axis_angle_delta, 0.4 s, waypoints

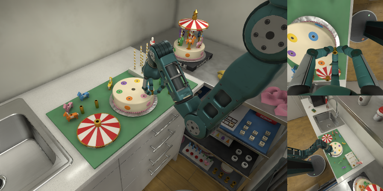R 443 -84 118, 0 -1 -100, -84 55 -1, 11, tips 0 -14 152, 12 7 153, -12 7 153. Base. Camera 30 408 654, 51 -55 -66, -71 -70 2

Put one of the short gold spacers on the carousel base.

position: 3.0 2.2 0.0; rotation: 0.11 0.00 0.99 3.4; gripper: 0.0; thumb: 0.0 0.5 -0.2; index: -0.7 -0.5 -0.4; middle: 0.7 -0.5 -0.4
